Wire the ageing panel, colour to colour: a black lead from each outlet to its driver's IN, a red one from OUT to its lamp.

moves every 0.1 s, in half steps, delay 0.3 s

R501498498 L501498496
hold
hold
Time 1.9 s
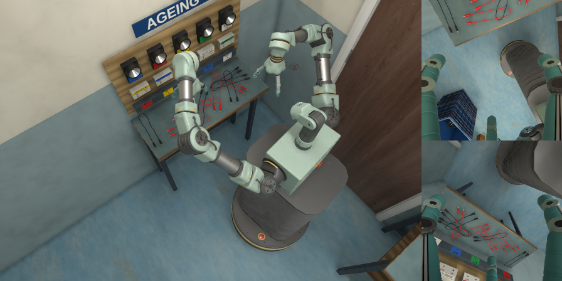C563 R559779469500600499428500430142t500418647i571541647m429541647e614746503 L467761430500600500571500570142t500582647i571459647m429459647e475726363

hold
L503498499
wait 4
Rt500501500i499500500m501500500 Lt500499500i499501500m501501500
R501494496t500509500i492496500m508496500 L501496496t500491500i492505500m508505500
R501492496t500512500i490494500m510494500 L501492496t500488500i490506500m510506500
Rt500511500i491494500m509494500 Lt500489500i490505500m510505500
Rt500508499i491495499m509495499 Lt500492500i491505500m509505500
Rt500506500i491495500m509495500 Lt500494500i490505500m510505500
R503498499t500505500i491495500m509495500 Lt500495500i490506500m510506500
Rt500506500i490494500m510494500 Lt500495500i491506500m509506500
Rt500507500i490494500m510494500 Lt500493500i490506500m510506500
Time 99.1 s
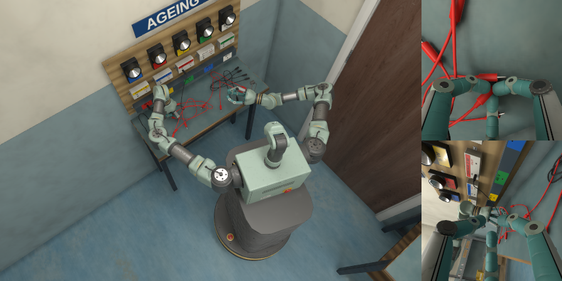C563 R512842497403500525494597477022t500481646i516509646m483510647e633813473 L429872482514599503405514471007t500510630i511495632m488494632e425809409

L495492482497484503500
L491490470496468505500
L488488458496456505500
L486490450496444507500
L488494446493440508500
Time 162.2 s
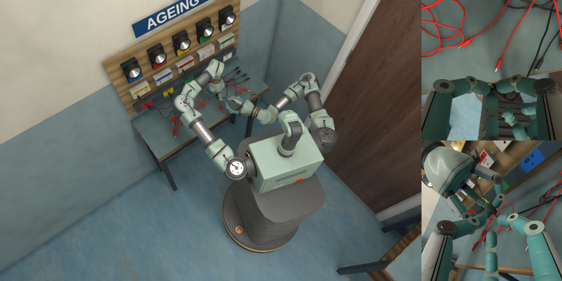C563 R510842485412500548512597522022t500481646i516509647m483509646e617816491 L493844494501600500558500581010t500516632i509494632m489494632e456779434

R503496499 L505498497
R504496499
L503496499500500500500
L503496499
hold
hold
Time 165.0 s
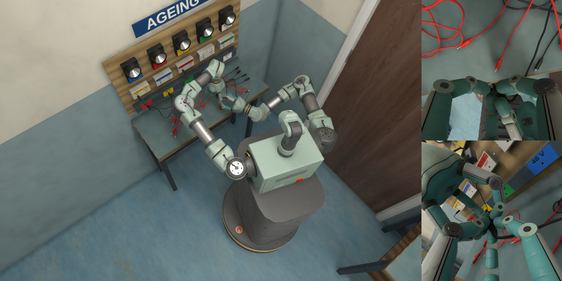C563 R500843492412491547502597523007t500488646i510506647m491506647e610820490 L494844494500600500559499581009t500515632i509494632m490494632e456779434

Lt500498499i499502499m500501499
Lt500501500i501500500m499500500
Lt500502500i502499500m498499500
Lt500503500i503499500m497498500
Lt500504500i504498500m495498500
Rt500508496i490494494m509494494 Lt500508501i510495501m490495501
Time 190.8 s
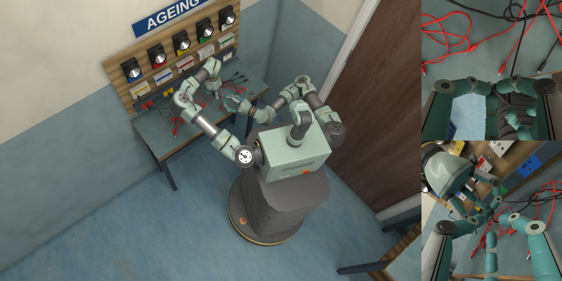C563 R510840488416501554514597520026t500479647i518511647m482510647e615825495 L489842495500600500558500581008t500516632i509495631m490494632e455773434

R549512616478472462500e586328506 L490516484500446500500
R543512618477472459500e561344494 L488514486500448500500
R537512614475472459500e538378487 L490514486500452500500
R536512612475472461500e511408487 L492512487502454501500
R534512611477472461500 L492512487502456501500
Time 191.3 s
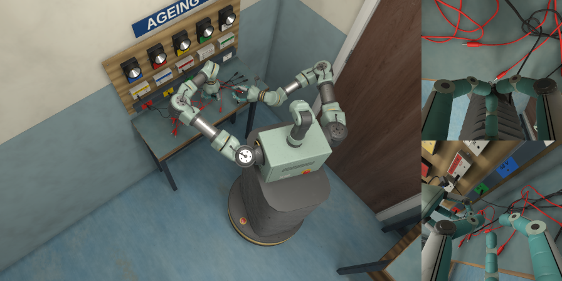C563 R521843506411523541530595513026t500479647i519511647m481510647e633803499 L487846493500600500525500597008t500516632i509495631m490494632e452775432

R533514607477472461500 L492510487500460500500
R533520603478474462500 L493508489500468500500
R534528599478476464500 L496506492500476500500
R536540591480478469500 L499502496500484500500
R535550582482480471500 L501500496
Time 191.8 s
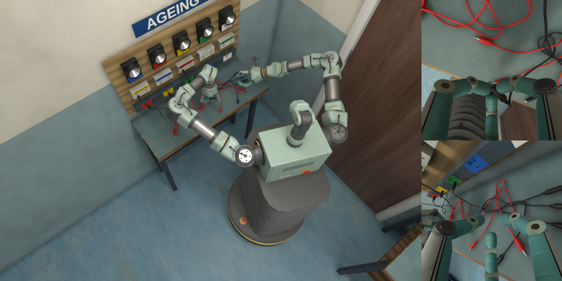C563 R529848532418555514556582506026t500479647i519511647m481510647e634782496 L484849490500600500490500599008t500516632i509495631m490494632e449778429

R530550564486486479500e427582506
R524542543490490484500e438578504
R518526524e463562503
Re477534501
hold
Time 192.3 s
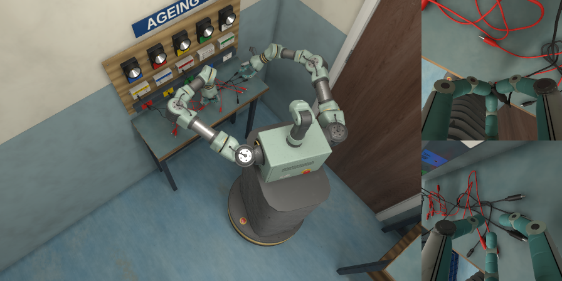C563 R536858549430571496571571506026t500479647i519511647m481510647e619794498 L484850490500600500483500599008t500516632i509495631m490494632e449779429

hold
R501496496500500500500
hold
hold
R503500497t500501500i499499500m501500500
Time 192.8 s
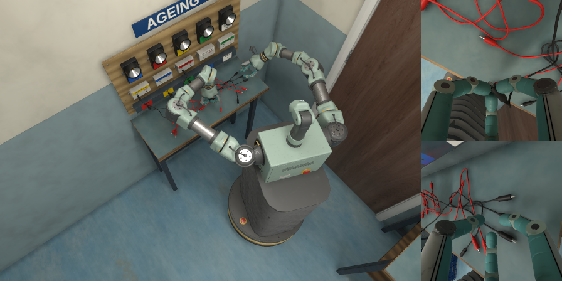C563 R537860550431572495572570506026t500479647i519511647m481510647e617797498 L484850490500600500483500599008t500516632i509495631m490494632e449779429

R497504495501500498500
R489514494501500496500
R475526494500500492500
R466538496501500490500
R464542493501500490500
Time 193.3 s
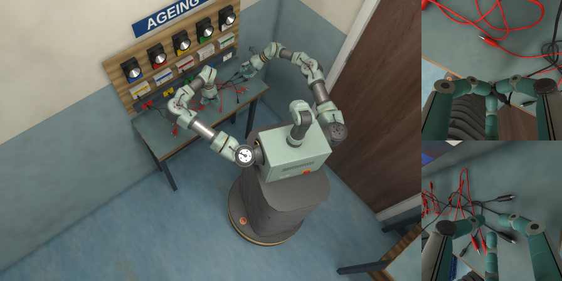C563 R536861550431573495572569506025t500480647i518510647m482510647e616798498 L484850490500600500483500599008t500516632i509495631m490494632e449779429

R471540493
R481530494
R489520494t500505500i495498500m504498500
R497512495i495497500m505497500
R502506494t500506500i495497500
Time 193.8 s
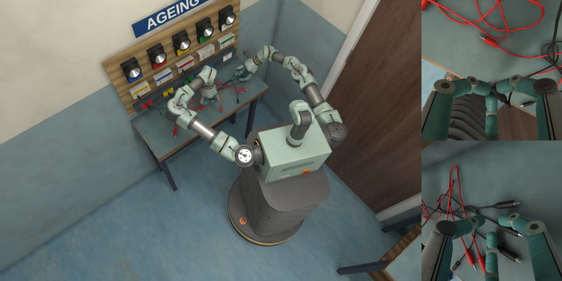C563 R529870550436576495576564506024t500480647i518510647m482510647e604805496 L484850490500600500483500599008t500516632i509495631m490494632e449779429

R506504494t500506500i495497500m505498500
R508504494t500506500i495498500m505498500
R508504494t500506500i495498500
R508504496t500506500i495498500m505499500
Rt500506500i495499500m505499500
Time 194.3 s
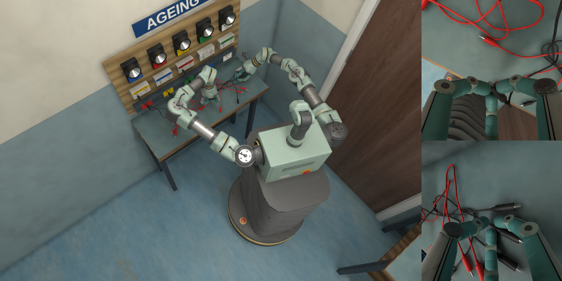C563 R528872550436576495576565506007t500489647i510504647m489505646e603807495 L484850490500600500483500599008t500516632i509495631m490494632e449779429

Rt500506499i494499500m505499500
Rt500508499i493498500m506499500
Ri493498499m507498499
Ri493498498m508498498
R502506492499500497500t500510495i491497495m508497496
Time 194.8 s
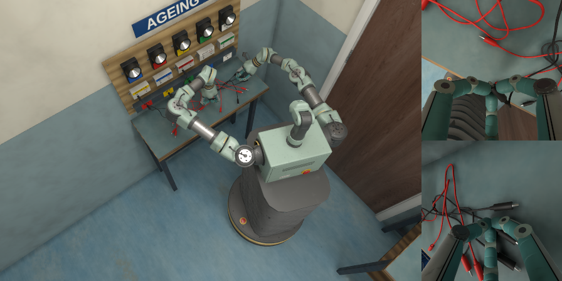C563 R529872550435576495576565506000t500493649i507502648m491503648e603808495 L484850489500600500483500599008t500516632i509495631m490494632e449779429

Rt500518490i480491488m518492489
Rt500527483i470485477m529486478
R502504492t500532477i463481467m535482468
R502504492500500500500
hold
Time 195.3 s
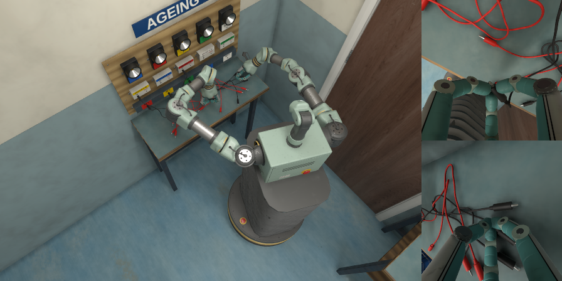C563 R529872551436577495576564506000t500494649i506502649m494502648e603808495 L484850490500600500483500599008t500516632i509495631m490494632e449779429

R503504490
Rm533481469
hold
R505504491
R508504494498502499500
R515504498498506499500
R523504507500510500500
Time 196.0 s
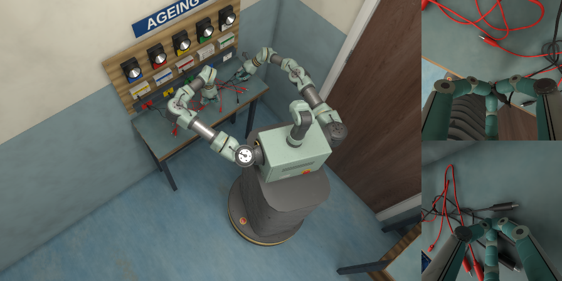C563 R529872551436577495576564506000t500495649i505502648m495503647e603808495 L484850490500600500483500599008t500516632i509495631m490494632e449779429

R533504515501512498500
R538504520501514498500
R538504520501516498500
R533504517500514500500
R527504513500512500500
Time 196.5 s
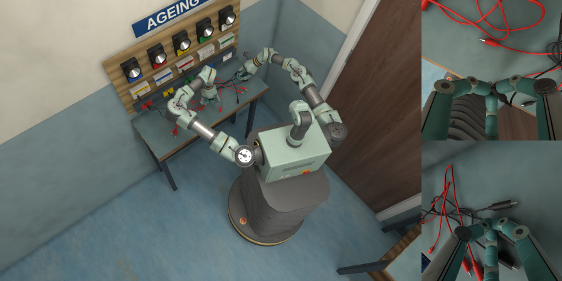C563 R530872552435576498576565503000t500495649i505502648m495503647e606807496 L483850489500600500483500599008t500516632i509495631m490494632e449779429

R520504509
hold
hold
hold
hold
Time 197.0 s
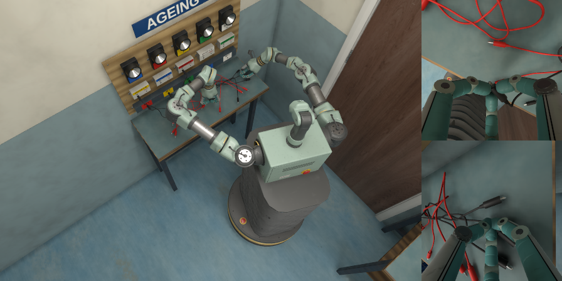C563 R536872556435576503576565496000t500495649i505502648m495503647e611805497 L484850489500600500483500599008t500516632i509495631m490494632e449779429

hold
hold
hold
hold
hold
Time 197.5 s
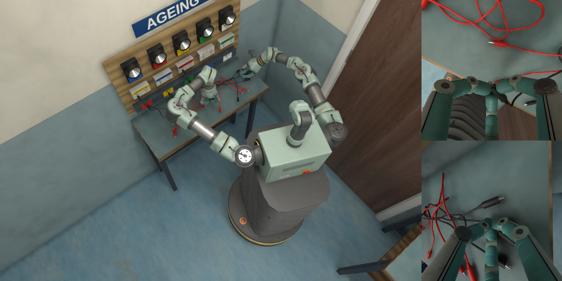C563 R536872556435576504576565495000t500495649i505502648m495503647e611805497 L484850489500600500483500599008t500516632i509495631m490494632e449779429

hold
hold
hold
hold
hold
hold
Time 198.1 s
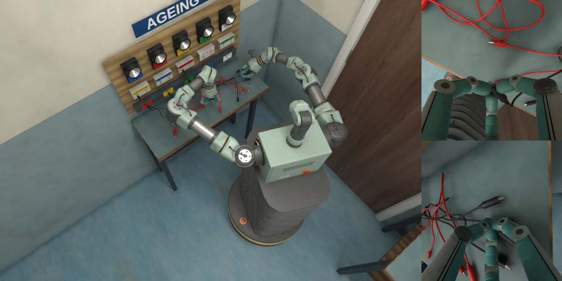C563 R536872556435576504576565495000t500495649i505502648m495503647e611805497 L484850489500600500483500599008t500516632i509495631m490494632e449779429

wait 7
R509498499
R509492499
R516488501
R521484500i465480467
R525484501
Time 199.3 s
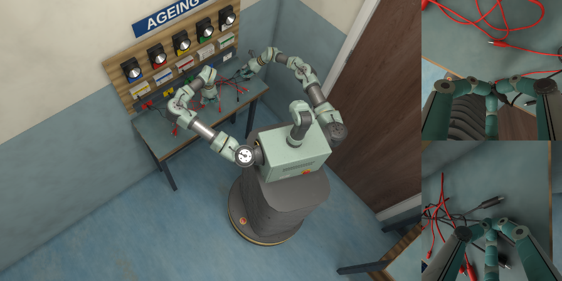C563 R536872556435576504576565495000t500495649i505502648m495503647e611805497 L484850490500600500483500599008t500516632i509495631m490494632e449779429

R523486501
hold
hold
hold
hold
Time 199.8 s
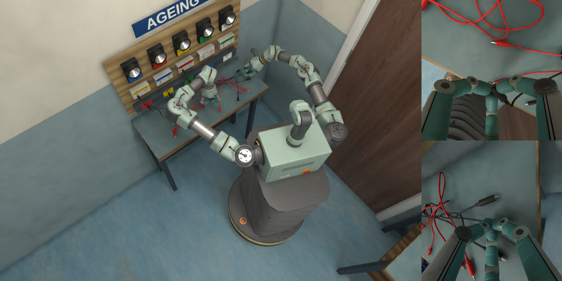C563 R540870557436576504576564495000t500495649i505503648m495503647e614803498 L484850490500600500483500599008t500516632i509495631m490494632e449779429

hold
R506496495
R506498494
hold
R506498495
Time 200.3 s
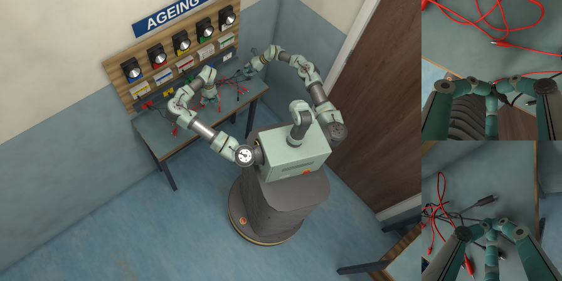C563 R540870557436577504576564495000t500495649i505503648m495503647e614803498 L484850490500600500483500599008t500516632i509495631m490494632e449779429

hold
hold
hold
hold
hold
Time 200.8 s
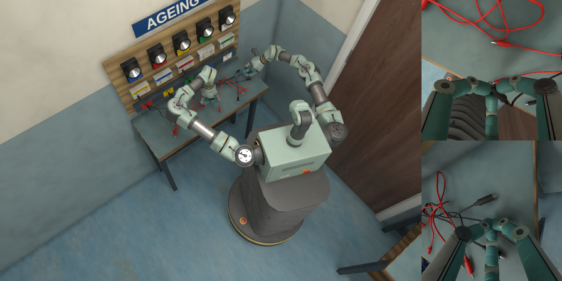C563 R540870557436577504576564495000t500495649i505503648m495503647e615802498 L484850490500600500483500599008t500516632i509495631m490494632e449779429

hold
hold
hold
hold
hold
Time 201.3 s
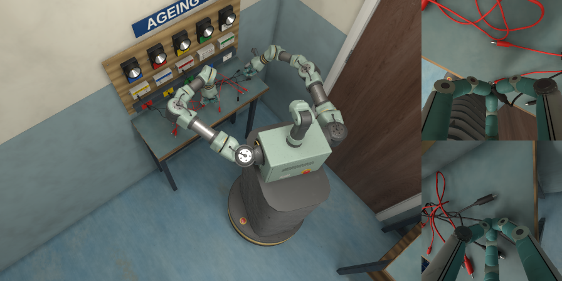C563 R540870557436577504576564495000t500495649i505503648m495503647e615802498 L484850490500600500483500599008t500516632i509495631m490494632e449779429

hold
hold
hold
hold
hold
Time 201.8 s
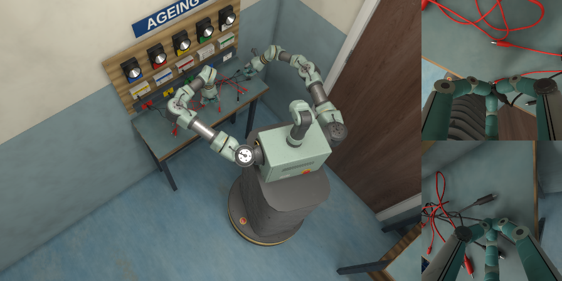C563 R540870557436577504576564495000t500495649i505503648m495503647e615802498 L484850490500600500483500599008t500516632i509495631m490494632e449779429

hold
hold
hold
hold
hold
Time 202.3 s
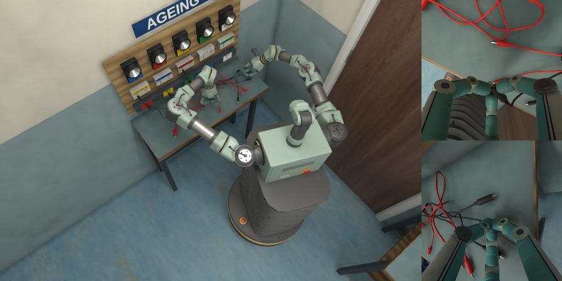C563 R540870557436577504576564495000t500495649i505503648m495503647e615802498 L484850490500600500483500599008t500516632i509495631m490494632e449779429

hold
hold
hold
hold
hold
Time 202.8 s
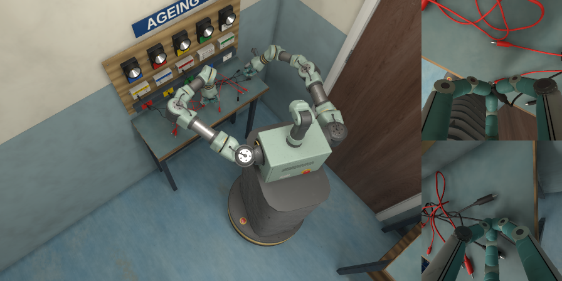C563 R540870557436577504576564495000t500495649i505503648m495503647e615802498 L484850490500600500483500599008t500516632i509495631m490494632e449779429

hold
hold
hold
hold
hold
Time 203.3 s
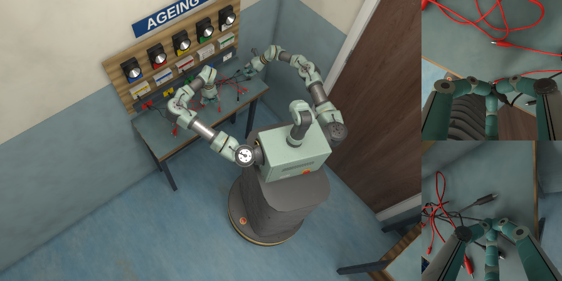C563 R540870557436577504576564495000t500495649i505503648m495503647e615802498 L484850490500600500483500599008t500516632i509495631m490494632e449779429

hold
hold
hold
hold
hold
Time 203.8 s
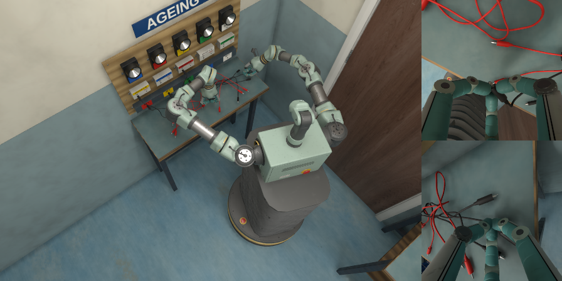C563 R540870557436577504576564495000t500495649i505503648m495503647e615802498 L484850490500600500483500599008t500516632i509495631m490494632e449779429

R505496497 Lt500490493i497506497m503506496
R507496498500502500500 Lt500486490i491510491m510510490
R512496502500504500500 L496500492500498500500t500482486i486513486m515513485
R515498505501506503500 L488502486500494500500
R518498508501506503500 L473508473500488500500t500483487m512513486
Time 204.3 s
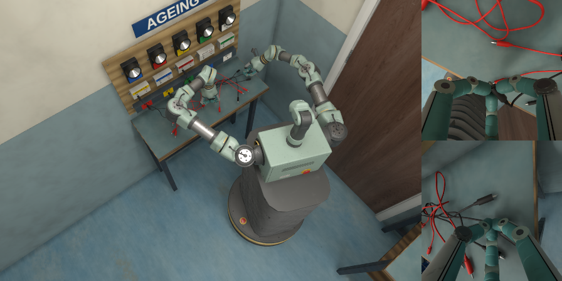C563 R540870557436577504576564495000t500495649i505503648m495503647e615802498 L484850490500600500483500599008t500515631i508495631m491494632e449779429

R518498508501506503500 L462512461500484500500
R518498508501506503500 L452516453500480500500
R518496510501506503500 L447518450499480502500
R518496510501506503500t500529480i467481471m531482473 L445520447499480502500
R520498510501506503500t500526483i471483476m527485478 L445520447499480502500i489514488m510514487
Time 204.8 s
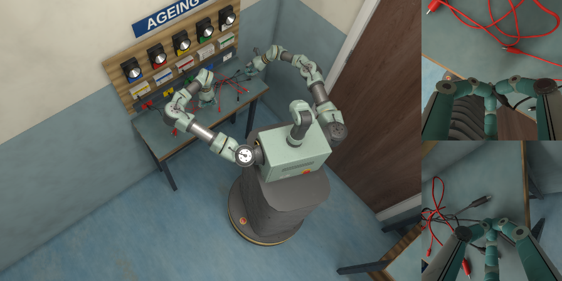C563 R543870560435576507575565492000t500495649i505503648m495503647e618802498 L477852484500600500475500597005t500515631i506495631m493494631e444781422

R520498509501506504500t500528481i469482473m529483475 L448516446500480500500
R520498509501506504500t500530479i466480469m532482471 L447510448500482500500
R520496510501506504500t500531478i465479467m533481469 L450504446500488500500
R520496510501508503500 L450500446500492500500
R520498510 L450498446500494500500
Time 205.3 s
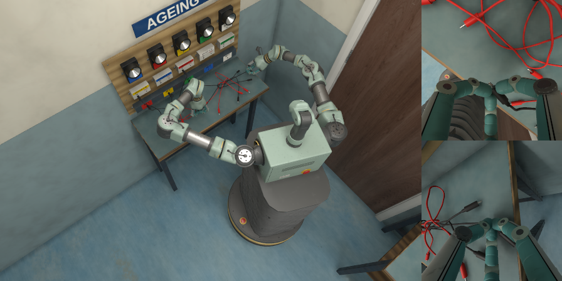C563 R546870562433574510573567489000t500495649i505503648m495503648e621803499 L465857473500600500461500592005t500515631i506495631m493494631e438786409

R520498510501508503500 L450496445500494500500i491514488m510514487
R520498510501506503500 L450494445499494502500
R522496511501508503500 L450494445499494502500
R522496511501506503500 L450494445
R522498511501506503500 L450496445500496500500i492515489m510514488
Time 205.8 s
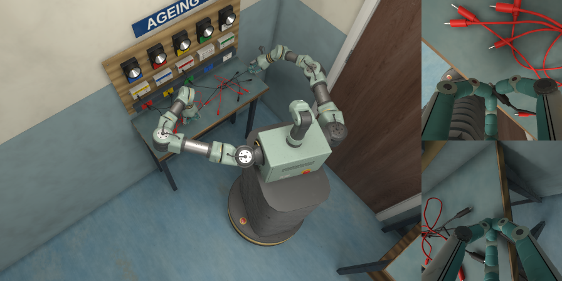C563 R549870565433573513571569486000t500495649i505503648m495503648e623804499 L454857462500600500455500590005t500515631i505495631m493495631e434790395

R520498510501506503500 L450494445500494500500
R518498510501506503500 L450496445500494500500
R516496509501506503500 L450494446500494500500
R513496506 L450494445500496500500t500483486i494515489m510514487
L452494447500494500500
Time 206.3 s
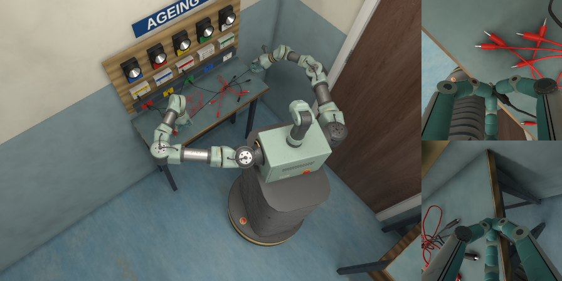C563 R553870567432571516569570483000t500495649i505503648m495503648e625805499 L443857451500600500452500588005t500515631i505496631m492495632e432795381

L453494450
L463496459499496502500
L474494471
Li495515490m509514488
hold
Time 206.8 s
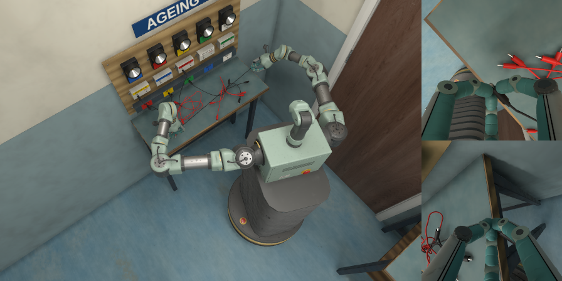C563 R554870568432571517569571482000t500495649i505503648m495503648e626805499 L434856441500600500449500586005t500515631i505496631m492495632e432800371

hold
R504496499 L501496498
hold
hold
hold
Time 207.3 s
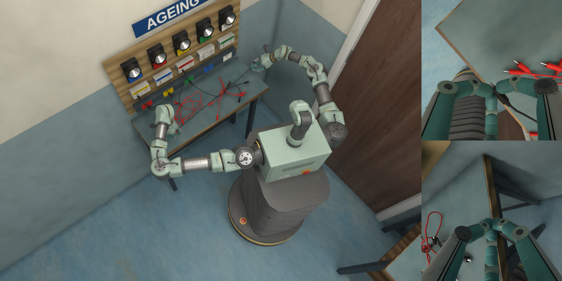C563 R554870568432571517569571482000t500495649i505503648m495503648e626805499 L431856438500600500449500586005t500515631i505496631m492495632e433802368

hold
hold
Li496515491m508515488
hold
hold
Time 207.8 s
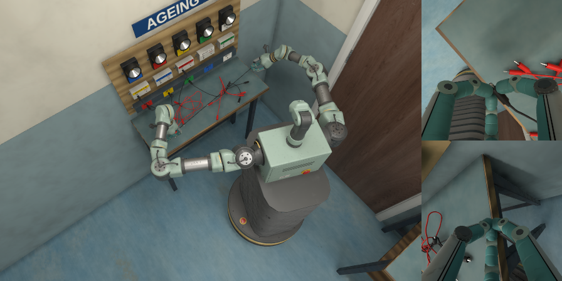C563 R554870569432571517569571482000t500495649i505503648m495503648e626806499 L431856438500600500448500586005t500515631i505496631m492495632e433803368

hold
hold
hold
hold
hold
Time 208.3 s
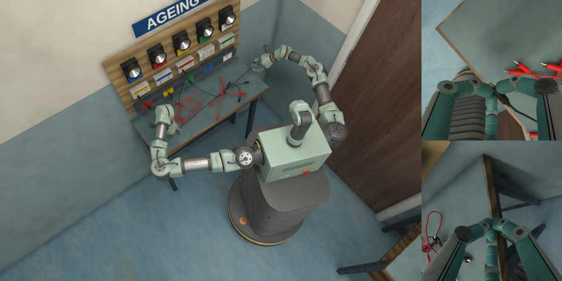C563 R554870569432571518569571482000t500495649i505503648m495503648e626806499 L431856438500600500448500586005t500515631i505496631m492495632e433803368

hold
hold
hold
hold
hold
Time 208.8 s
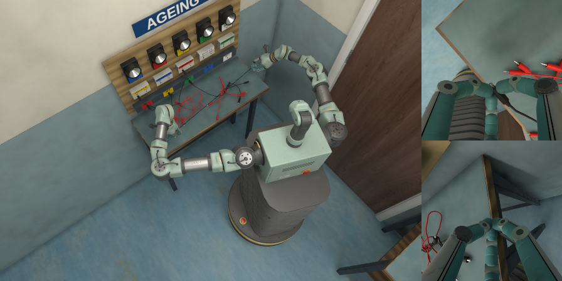C563 R554870569432571518569571482000t500495649i505503648m495503648e626806499 L431856438500600500448500586005t500515631i505496631m492495632e433803368

hold
hold
hold
hold
Lt500482485i496514492
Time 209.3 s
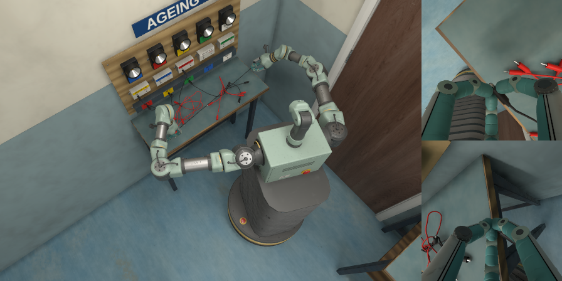C563 R554870569432571518569571482000t500495649i505503648m495503648e626806499 L431856438500600500448500586005t500515631i505496631m492495632e433803368

hold
hold
hold
hold
hold
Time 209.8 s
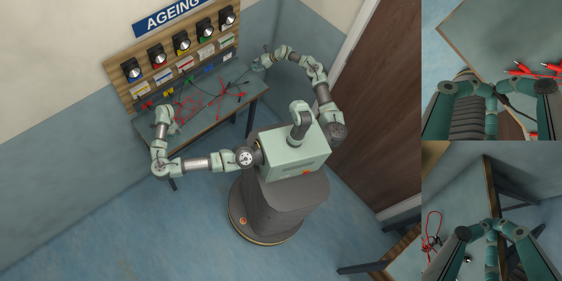C563 R554870569432571518569571482000t500495649i505503648m495503648e626806499 L431856438500600500448500586005t500515631i505496631m492495632e433803368

L497496495
R504496499500502500500 L490496491500498500500
R508496502 L481496481
R511496506501504503500 L470496474
R513496506501504503500 L464496468502498501500
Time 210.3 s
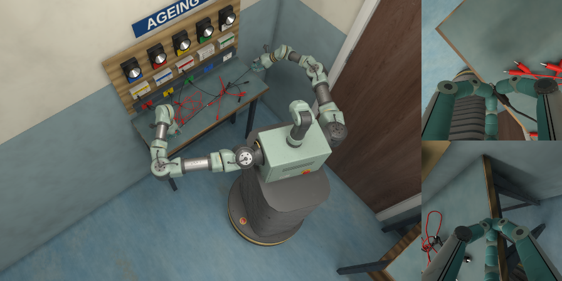C563 R554870569432571518569571482000t500495649i505503648m495503648e626806499 L430856438500600500448500586005t500515631i505496631m492495632e433803367

R515496507501506503500 L458496466502496501500
R516496509 L458496466
R514498509502506501500 L458496466
R512498508 L458496466500498500500
R513498506501506503500 L459496464
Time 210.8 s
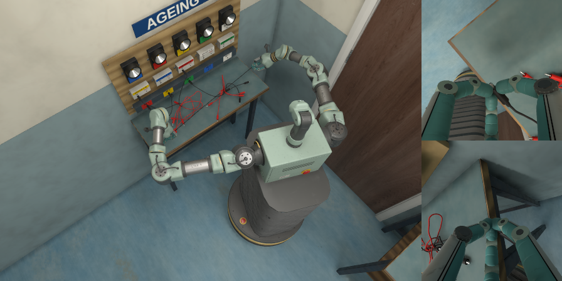C563 R555870570431570520567571481000t500495649i505503648m495503648e627806499 L424856433500600500447500585005t500515631i505496631m492495632e434805363

R513496506 L459496464500496500500
R515496507499506502500 L459496464
R516496509 L458496466
R518498510502506501500t500531477 L460496467499498502500
R516498509 L469496473
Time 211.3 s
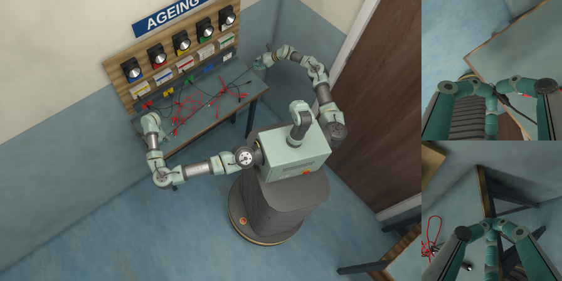C563 R557870572431569522566572479000t500495649i505503648m494503648e628807499 L415856426500600500445500584005t500515631i505496631m492495632e435808359

R510498503501504503500 L479496481500498500500
Rt500531478 L491496489500498500500
Ri466479467
hold
hold
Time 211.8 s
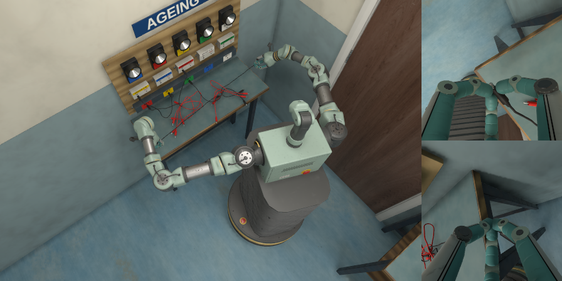C563 R559870574431568525564573477000t500495649i504504648m495504648e628808499 L407856420500600500444500583005t500515631i505496631m492495632e436809356

Li497514492m509515487
R503496497
hold
L502494501
hold
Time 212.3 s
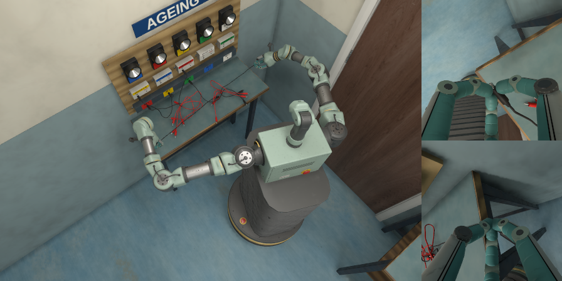C563 R559870574431568525564573477000t500495649i504504648m495504648e629808499 L407856420500600500444500583005t500515631i505496631m492495632e436809356

hold
hold
L503496497
hold
hold
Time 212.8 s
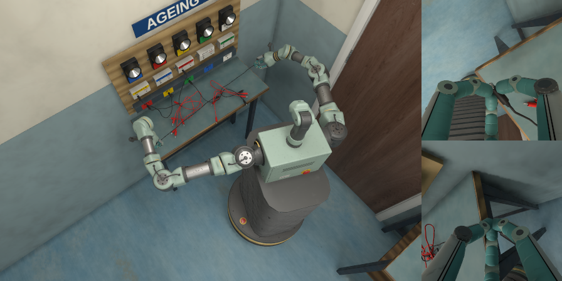C563 R559870574431568525564573477000t500495649i504504648m495504648e629807499 L407856420500600500444500583005t500515631i505496631m492495632e435809356

hold
hold
L497496497
L488498492e497502510
L473498487e500506508
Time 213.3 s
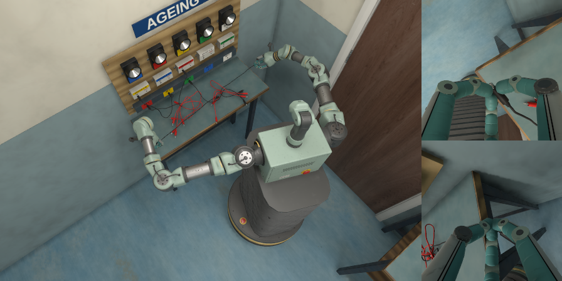C563 R559870574431568525564573477000t500495649i504504648m495504648e629807499 L407856420500600500444500583005t500515631i505496631m492495632e436809356

L462498482e497502510
L452498479
L448498477
L446498477
L446498477
